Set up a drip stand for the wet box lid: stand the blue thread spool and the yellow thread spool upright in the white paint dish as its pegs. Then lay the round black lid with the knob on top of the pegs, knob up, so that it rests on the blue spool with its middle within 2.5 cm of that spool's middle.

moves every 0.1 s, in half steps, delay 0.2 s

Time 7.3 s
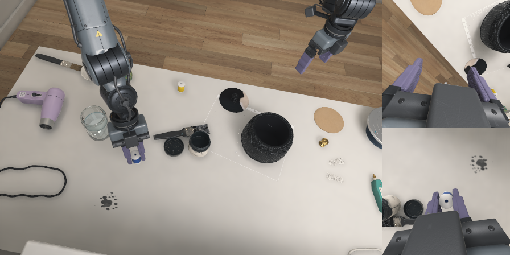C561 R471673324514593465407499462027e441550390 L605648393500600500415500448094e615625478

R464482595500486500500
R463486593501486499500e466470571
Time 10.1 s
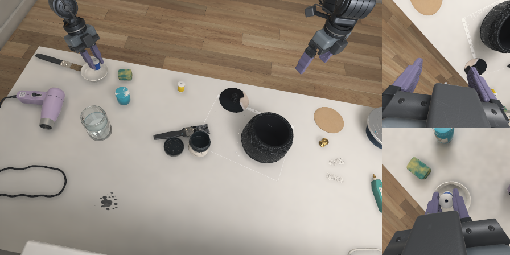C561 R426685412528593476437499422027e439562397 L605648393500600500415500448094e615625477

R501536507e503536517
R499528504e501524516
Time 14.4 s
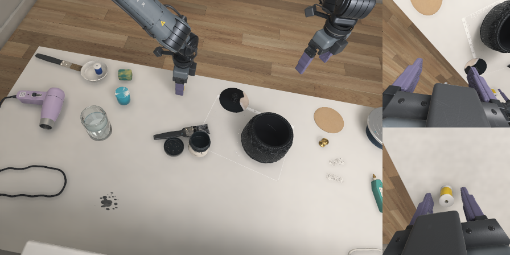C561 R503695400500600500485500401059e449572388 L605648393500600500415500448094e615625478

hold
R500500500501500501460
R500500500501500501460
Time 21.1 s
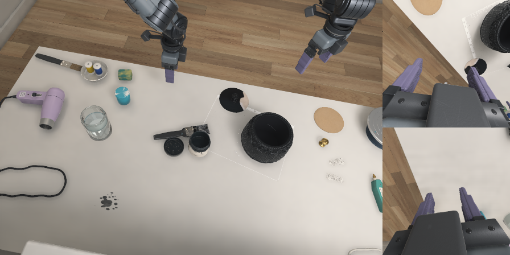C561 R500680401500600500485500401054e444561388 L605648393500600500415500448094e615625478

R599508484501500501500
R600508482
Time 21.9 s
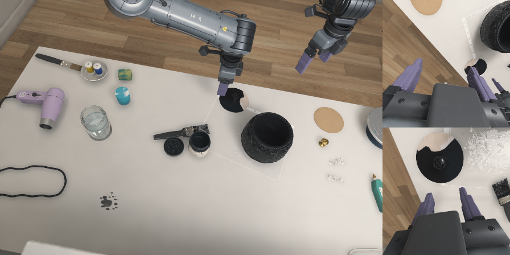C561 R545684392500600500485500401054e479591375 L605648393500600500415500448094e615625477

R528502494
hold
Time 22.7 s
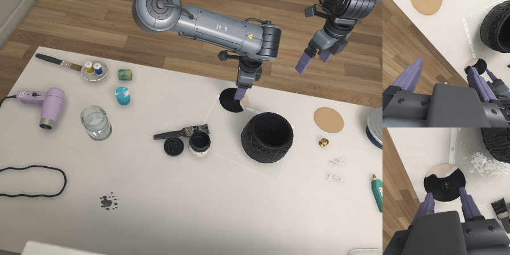C561 R555685391500600500485500401054e486594374 L605648393500600500415500448094e615625478

R497550508e501510510
R497544503
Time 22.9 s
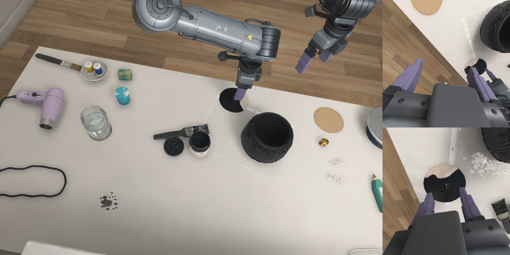C561 R555688391500600500485500401054e486596376 L605648393500600500415500448094e615625477

R499532499
R500522500
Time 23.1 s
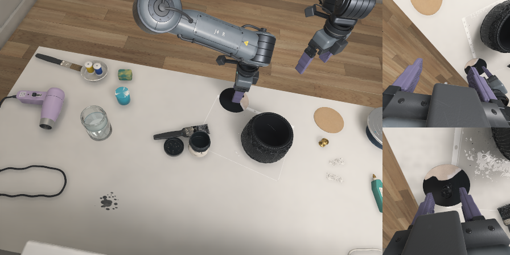C561 R554694392500600500485500401054e487597377 L605648393500600500415500448094e615625478

hold
R500502500
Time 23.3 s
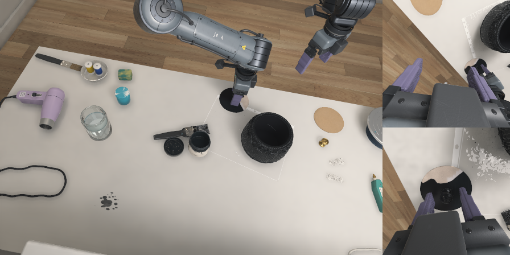C561 R554697392500600500485500401054e487598377 L605648393500600500415500448094e615625478

hold
hold
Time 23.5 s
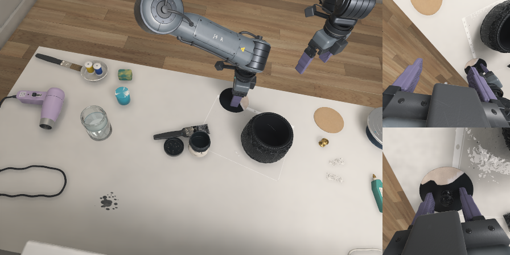C561 R554698392500600500485500401054e487598378 L605648393500600500415500448094e615625478

R500500500500500500460
R500500500500500500460
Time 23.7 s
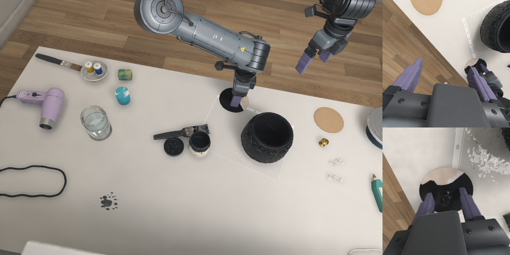C561 R554698392500600500485500401054e487598378 L605648393500600500415500448094e615625478

R500500500500500500460
R500500500500500500460
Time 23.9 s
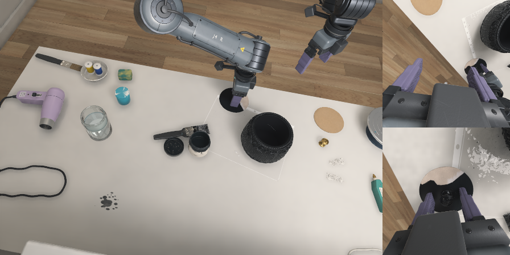C561 R554698392500600500485500401047e487598378 L605648393500600500415500448094e615625478

R500500500500500500468
hold
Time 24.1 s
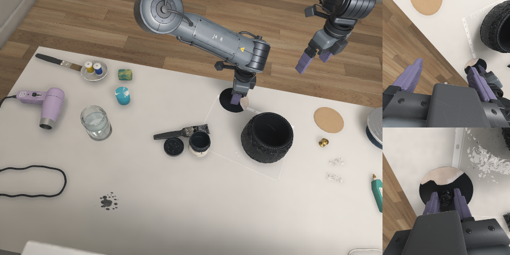C561 R554698392500600500485500401025e487598378 L605648393500600500415500448094e615625478

R500496500
R496474501
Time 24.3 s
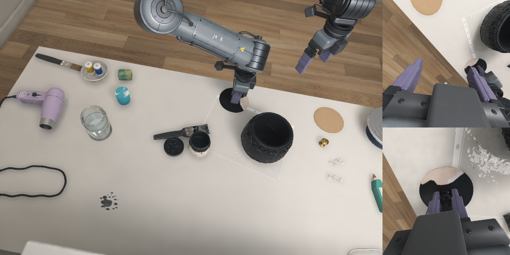C561 R554698392500600500485500401024e487598378 L605648393500600500415500448094e615625478

R486450503
R453446507
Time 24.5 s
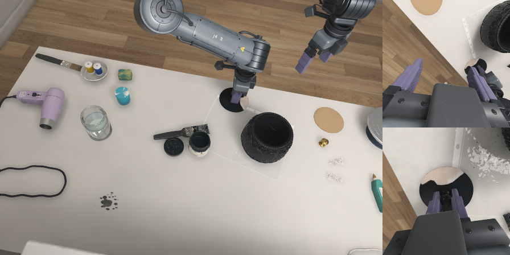C561 R554695392500600500485500401024e486597377 L605648393500600500415500448094e615625478

R422454512
R402464518
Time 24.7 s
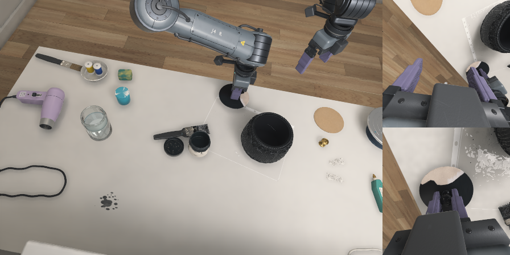C561 R550689393500600500485500401024e482593376 L605648393500600500415500448094e615625478

R397472518
R397480518
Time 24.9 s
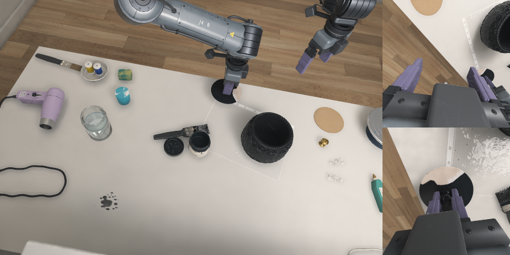C561 R539685395500600500485500401024e472588378 L605648393500600500415500448094e615625478

R397484518
R397486518
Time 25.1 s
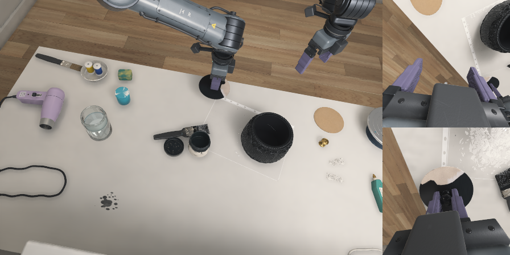C561 R528683396500600500485500401024e461581380 L605648393500600500415500448094e615625478

R397486518
R397488518
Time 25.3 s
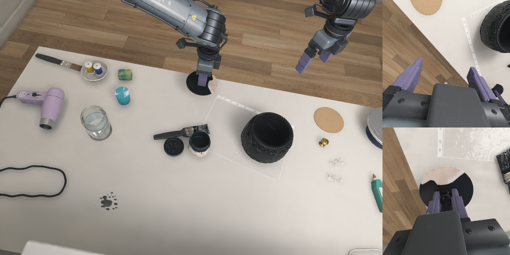C561 R516681399500600500485500401024e452572384 L605648393500600500415500448094e615625478

R397492518
R397494518
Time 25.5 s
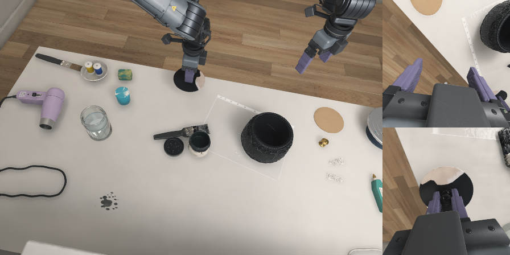C561 R504680401499600500485500401024e445562388 L605648393500600500415500448094e615625478

R397492518
R397494518
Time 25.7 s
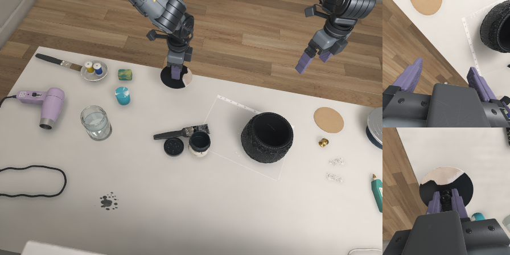C561 R493679403500600500485500401024e441553391 L605648393500600500415500448094e615625478

R395496516500502500500
R395498516
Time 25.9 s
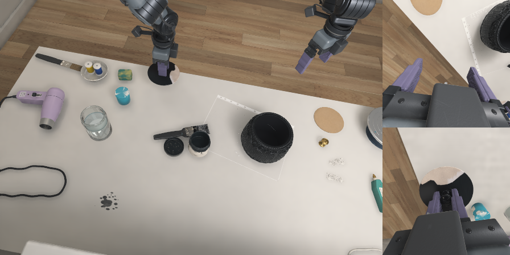C561 R481678404500600500485500401024e438545394 L605648393500600500415500448094e615625478

R397498518
R397498518e496468513
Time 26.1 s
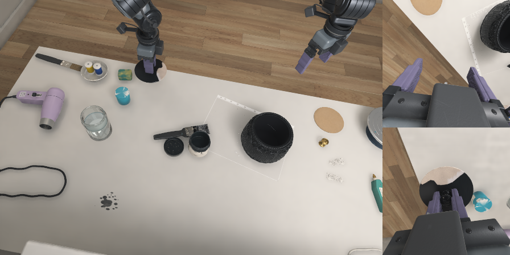C561 R470678406500600500484500401024e438539395 L605648393500600500415500448094e615625478

R397500518e496478513
R397504518
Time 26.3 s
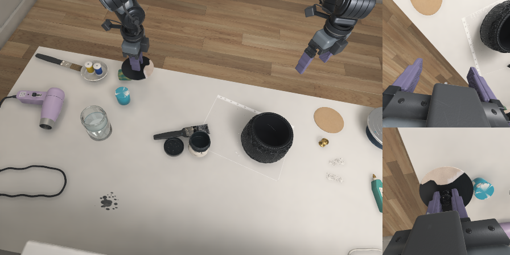C561 R458678408500600500484500401024e437535397 L605648393500600500415500448094e615625478

R397504518
R397506518
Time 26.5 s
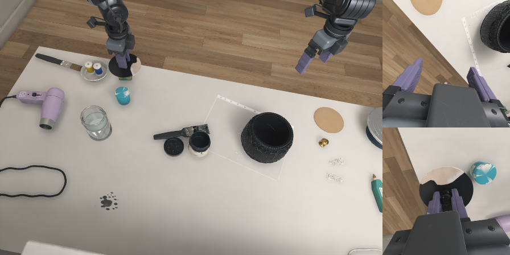C561 R446678410500600500484500401024e437534398 L605648393500600500415500448094e615625478

R402508518
R422510515
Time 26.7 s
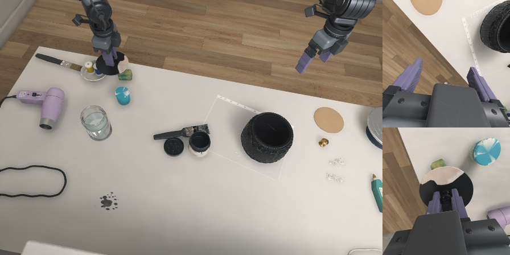C561 R435679412500600500484500401024e437535398 L605648393500600500415500448094e615625478

R445510510
R470506504500500500500
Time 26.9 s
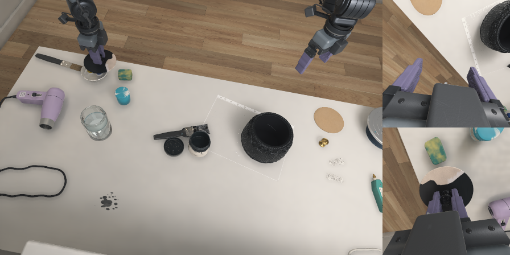C561 R426680414500600500484500401024e437537397 L605648393500600500415500448094e615625478

hold
hold
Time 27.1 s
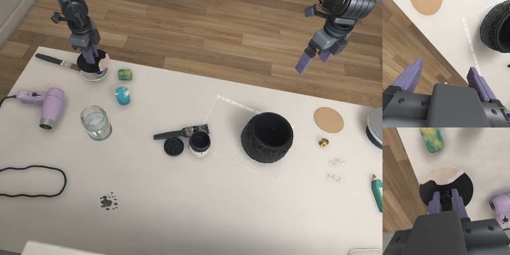C561 R422680414500600500484500401024e437539397 L605648393500600500415500448094e615625478

hold
R500512500
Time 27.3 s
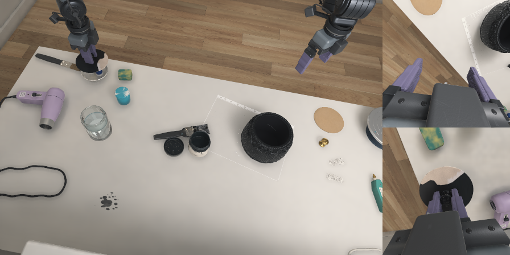C561 R422680414500600500484500401024e437539397 L605648393500600500415500448094e615625478

R500524500
R500526500
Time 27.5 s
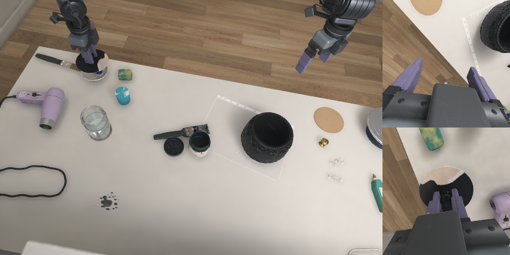C561 R422681414500600500484500401024e437540397 L605648393500600500415500448094e615625478

R500520500
R500512500
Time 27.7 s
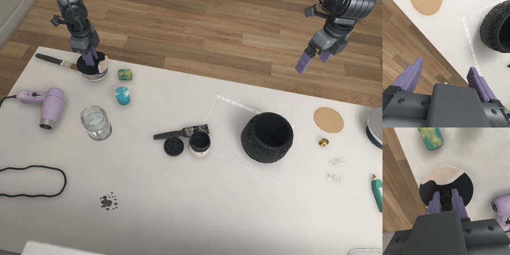C561 R422685414500600500484500401024e437543397 L605648393500600500415500448094e615625478

R500506500500500500518
R500504500
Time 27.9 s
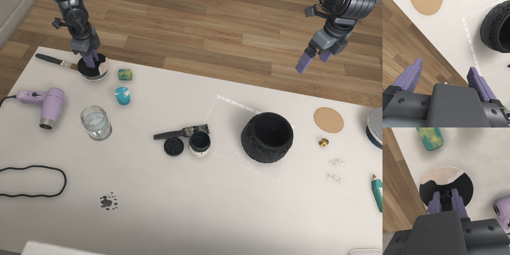C561 R422686414500600500484500401024e437544397 L605648393500600500415500448094e615625478

hold
hold
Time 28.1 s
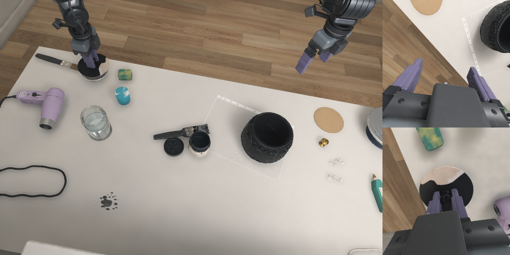C561 R422686414500600500484500401024e437544397 L605648393500600500415500448094e615625478

hold
hold
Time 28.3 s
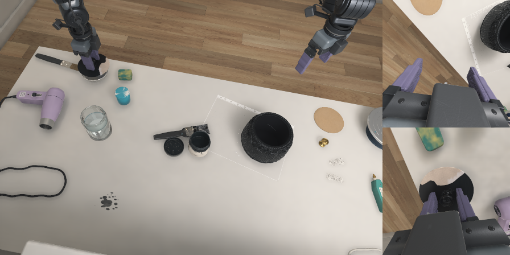C561 R422687414500600500484500401042e437545397 L605648393500600500415500448094e615625478

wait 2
R500470500500500500540
R500438500500500500540
